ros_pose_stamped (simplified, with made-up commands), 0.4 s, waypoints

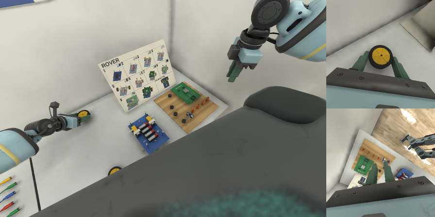R 354 -438 1067, 0 0 -100, -84 55 0, 19. L 681 198 793, 58 -46 -68, -61 -79 1, 64. Base. Camera 142 -34 1372, 52 -27 -81, -46 -89 0
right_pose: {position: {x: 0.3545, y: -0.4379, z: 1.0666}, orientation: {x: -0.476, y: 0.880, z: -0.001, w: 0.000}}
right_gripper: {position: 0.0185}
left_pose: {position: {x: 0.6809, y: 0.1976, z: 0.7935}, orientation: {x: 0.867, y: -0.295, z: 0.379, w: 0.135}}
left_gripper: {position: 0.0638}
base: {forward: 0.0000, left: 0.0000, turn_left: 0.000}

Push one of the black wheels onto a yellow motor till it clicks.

right_pose: {position: {x: 0.3545, y: -0.4381, z: 1.0664}, orientation: {x: -0.476, y: 0.879, z: -0.001, w: 0.000}}
left_pose: {position: {x: 0.6523, y: 0.1812, z: 0.8047}, orientation: {x: 0.942, y: -0.149, z: 0.294, w: 0.056}}
left_gripper: {position: 0.0543}
base: {forward: 0.0000, left: -0.0001, turn_left: 0.000}
